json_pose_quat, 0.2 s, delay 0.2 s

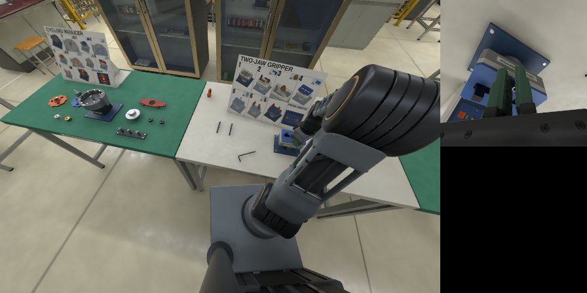R 344 -204 98, 1 -1 -100, -47 88 -1, 8. Base. Camera 7 163 661, 51 -3 -86, -5 -100 0
{"arm": {"position": [0.344, -0.204, 0.098], "rotation": [0.003, -0.245, 0.970, -0.005], "gripper": 0.008}, "base": [0.000, 0.000, 0.000]}

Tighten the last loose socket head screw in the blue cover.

{"arm": {"position": [0.344, -0.193, 0.098], "rotation": [0.007, 0.238, 0.971, -0.002], "gripper": 0.000}}
